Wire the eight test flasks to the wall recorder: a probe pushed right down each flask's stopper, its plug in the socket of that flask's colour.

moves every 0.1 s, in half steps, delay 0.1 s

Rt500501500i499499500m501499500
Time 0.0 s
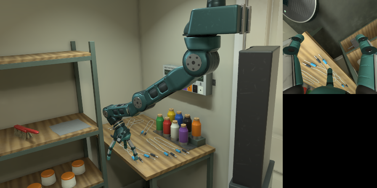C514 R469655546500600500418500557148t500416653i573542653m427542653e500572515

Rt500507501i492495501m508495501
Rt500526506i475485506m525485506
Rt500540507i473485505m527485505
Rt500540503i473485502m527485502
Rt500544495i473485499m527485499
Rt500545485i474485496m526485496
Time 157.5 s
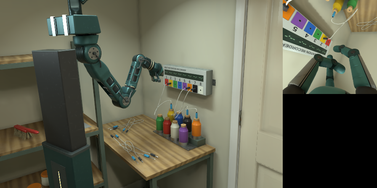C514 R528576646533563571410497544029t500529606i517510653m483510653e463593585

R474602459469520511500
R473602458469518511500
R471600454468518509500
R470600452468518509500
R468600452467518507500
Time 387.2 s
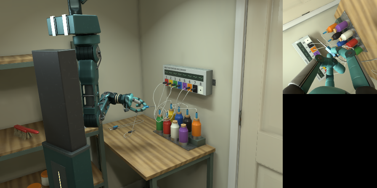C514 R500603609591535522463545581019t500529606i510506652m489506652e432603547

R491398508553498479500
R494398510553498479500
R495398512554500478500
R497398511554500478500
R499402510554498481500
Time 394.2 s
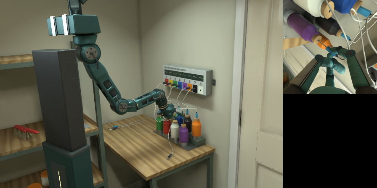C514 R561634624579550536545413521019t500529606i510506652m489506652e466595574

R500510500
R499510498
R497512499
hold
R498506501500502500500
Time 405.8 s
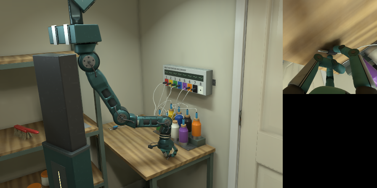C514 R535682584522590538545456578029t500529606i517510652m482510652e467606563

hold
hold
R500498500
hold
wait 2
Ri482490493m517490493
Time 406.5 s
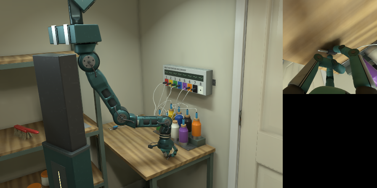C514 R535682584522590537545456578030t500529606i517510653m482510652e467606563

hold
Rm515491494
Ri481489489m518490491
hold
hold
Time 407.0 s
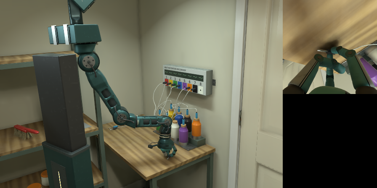C514 R535682584523590537545456578019t500529606i510506652m489506652e467606563

hold
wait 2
R500482500
R500464500501498502500
R500458500501486502500
R498464501503472501500
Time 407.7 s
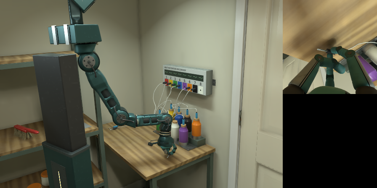C514 R535676584520590539542456580019t500529606i510506652m489506652e467606562

R497474502503456501500
R497484502501446502500
R498490504500440500500
R494494506502440499500
R491496505500440500500
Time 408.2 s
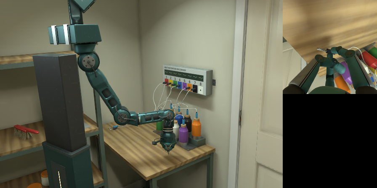C514 R533672585499589545500455589019t500529606i510506652m489506652e469605562

R489500504500440500500
R490502506500438500500
R490506506500438500500
R491508508500438500500
R490512506500438500500
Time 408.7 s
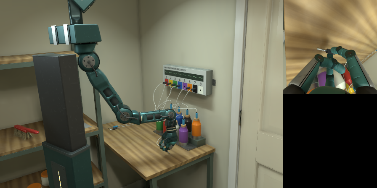C514 R530673586475589537452455575019t500529606i510506652m489506652e472604564

R490516506501438497500
R491520505501440497500
R495524503500452496500
R499526503500468496500
R498528501499484498500
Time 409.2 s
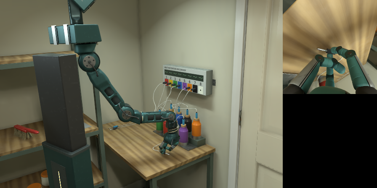C514 R528678587462590522422457545019t500529606i510506652m489506652e474603566

R497526499498496497500
R496516500488500479500
R493506504479502459500
R490502503473502449500
R489504504472500447500
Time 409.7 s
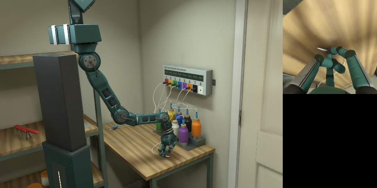C514 R527681587485599508414483547019t500529606i510506652m489506652e461608567

R491506505472500447500
R490508503473502449500
R490510503473502449500
R490510503470500448500
R490512503470500448500
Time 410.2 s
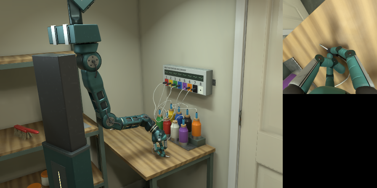C514 R527681587532593482418537545018t500529606i509505652m490506652e446612566

R490514503473500449500
R492514502477500456500
R494514501481500463500
R496514500482502469500
R498512501488500479500
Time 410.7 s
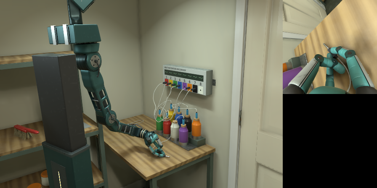C514 R526680588564568465440573533018t500529606i510506652m490506652e448610576

R500508500
R502496499
R502482496
R502480496
hold
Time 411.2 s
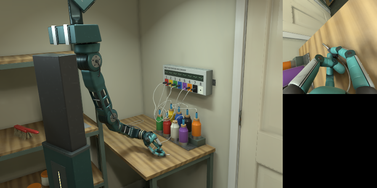C514 R526678588566566464442575531018t500529606i510506652m490506652e447611574

hold
hold
R497486499
R497472499
R503454514503502505500
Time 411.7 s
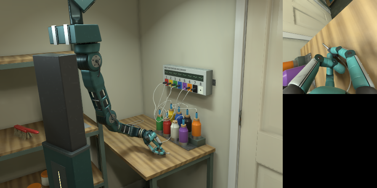C514 R525675588566566464443576532018t500529606i510506652m490506652e445611571

R513438534508504509500
R518424552513502515500
R520418562518500520500
R519416565519496521500
R519414565520490523500
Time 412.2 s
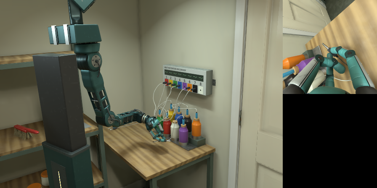C514 R529655601555579473433561541018t500529606i510506652m490506652e446611572

R517412562522486522500
R516410560525482520500
R516410560524478518500
R515410558524474518500
R515412554525472516500
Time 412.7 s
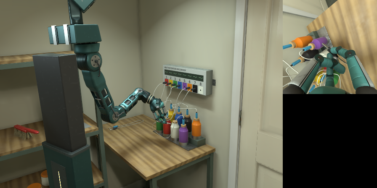C514 R533632619541591501416538538018t500529606i510506652m490506652e453608579

R517412550524468514500
R518410547524464509500
R519410545523460503500
R521410541520458495500
R524410537517456490500
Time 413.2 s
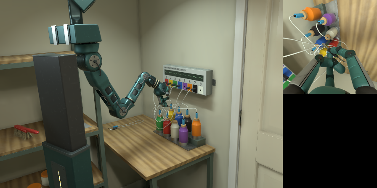C514 R538608632531590532405528513018t500529606i510506652m490506652e465603583

R528412532517456486500
R536418530517456481500
R547428522517458477500
R555440515516462475500
R560466516512474481500
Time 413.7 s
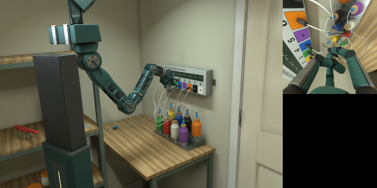C514 R549587639529578555413545482018t500529606i510506652m490506652e477597581

R560492521509486488500
R545508527
R527514526500498500500
R508510518
R501504506
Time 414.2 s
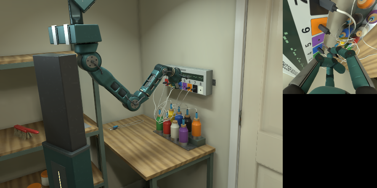C514 R559587645528575559416550477018t500529606i510506652m490506652e482593582

hold
hold
hold
hold
hold
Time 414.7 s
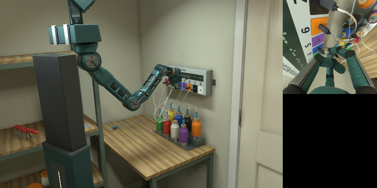C514 R559587645529575559416550477018t500529606i510506652m490506652e482593582

hold
hold
hold
R507498500
R514496501499500503500
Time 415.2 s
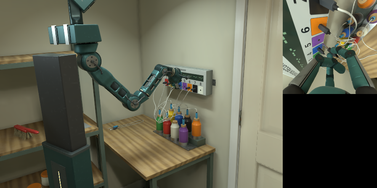C514 R560587645529575559416550477018t500529606i510506652m490506652e482593582

R517496502
R515496503
R512502509
R506506515
R503506514
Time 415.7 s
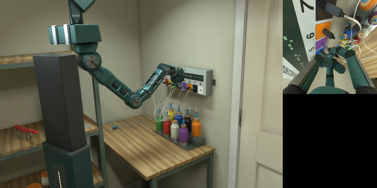C514 R563587647528576559416549477018t500529606i510506652m490506652e485590584

R508502509
R511500507
R513498506
R513498506
R513498506
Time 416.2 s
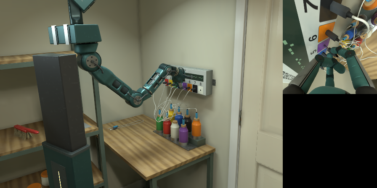C514 R566587649528576559416549477018t500529606i510506652m490506652e487588585

R510500506
hold
hold
R504500502
hold
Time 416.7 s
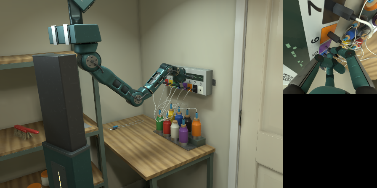C514 R567587650528576559416549477018t500529606i510506652m490506652e487587585

hold
hold
Ri510506500m490506500
Ri511506499m489506499
Ri511506498m489506498
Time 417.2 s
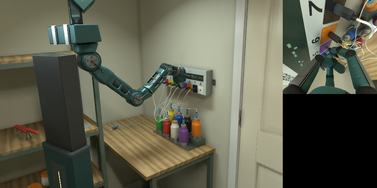C514 R567587650528576559416549477026t500529606i514508651m485509651e487587585

Ri507504500m493504500
Ri501500501m500500501
Ri498499502m503498502
hold
hold
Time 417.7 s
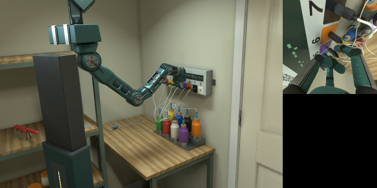C514 R567587650528576559416549477031t500529606i518511652m481511652e487587585

hold
hold
R483502491
R468504484
R469506486
R480508493
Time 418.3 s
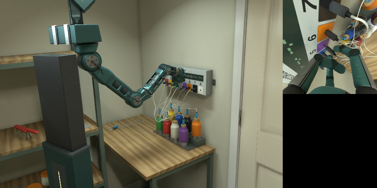C514 R563588648528576559416549477030t500529606i518510652m482510652e484591584

R490506499
hold
R500502500
hold
hold
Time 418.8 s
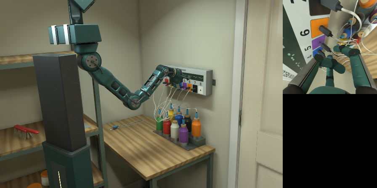C514 R561589647528576559416549477030t500529606i518510652m482510652e483592583

hold
Ri483490494m517490494
hold
Ri485491494m515491494
Ri488493494m511493494
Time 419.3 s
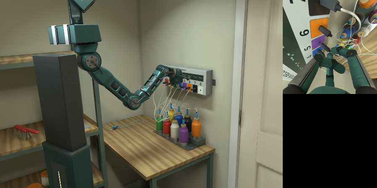C514 R561589647528576559416549477014t500529606i508504650m493504650e483592583

Ri484491491m516491491
hold
hold
hold
hold
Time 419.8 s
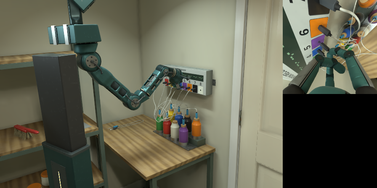C514 R561589647528576559416549477012t500529606i506504650m494504651e483592583

R508500507
R516500512
R521500513
R525500516
R530502520500502500500
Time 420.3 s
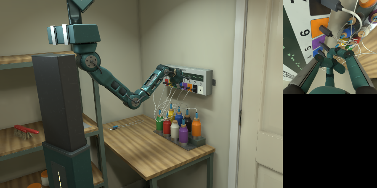C514 R562588648527576559416548477013t500529606i506504650m494504651e485590584

R533504521
R530504520
R527504519
R525504520
hold
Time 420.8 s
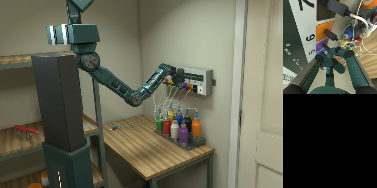C514 R565588649527577559415547477014t500529606i508504651m493504651e487587585

R522506518
hold
hold
R510506510
R499506503
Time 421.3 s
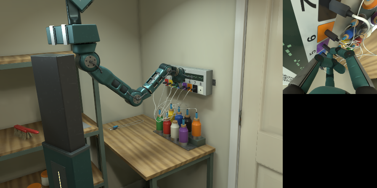C514 R565588649527577559415547477015t500529606i508505651m493504651e487588585

R496506500
hold
hold
Ri491495494m509495494
Ri511506499m489506499
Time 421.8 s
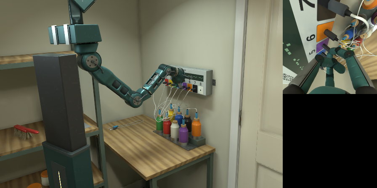C514 R565588649528576559415548478014t500529606i507504651m493504651e486589585

hold
Ri511506499m489506499
Ri509505501m491505501
Ri503502502m497502502
Ri500500502m501500502
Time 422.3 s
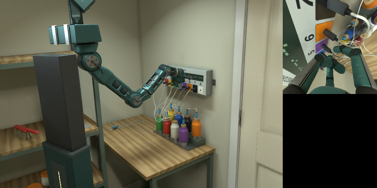C514 R565589650528576559415548478033t500529606i519511650m481511650e485589585

R500500500i497499502
hold
Rm501499501
hold
hold
R495482487
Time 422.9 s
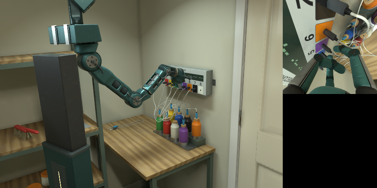C514 R565589650528576559415548478030t500529606i517510652m482510653e485589585

R487466473
R474454459
R459456457
R446476482504500507500
R440502520510502517500
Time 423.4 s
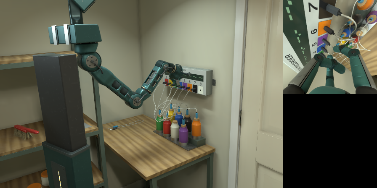C514 R558580641528576559415548478030t500529606i517510652m483510653e484591582

R449512564515506526500
R461514594518508531500
R468512608519508533500
R466510609516506532500
R457508605513502527500
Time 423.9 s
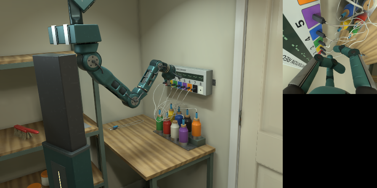C514 R546582663512571569404527489029t500529606i517510652m483510653e481589592

R447508601509496525500
R445508601506492522500
R442506600502490520500
R431512585495484515500
R418524566487480510500
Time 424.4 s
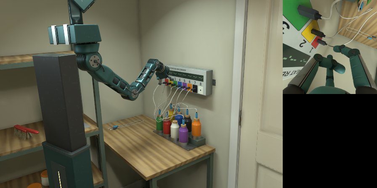C514 R531585690493568573401507484029t500529606i517510652m483510653e479581605

R419548540475478505500
R424566525468478497500
R425556538472476488500
R419538560481474483500
R413526570490476483500
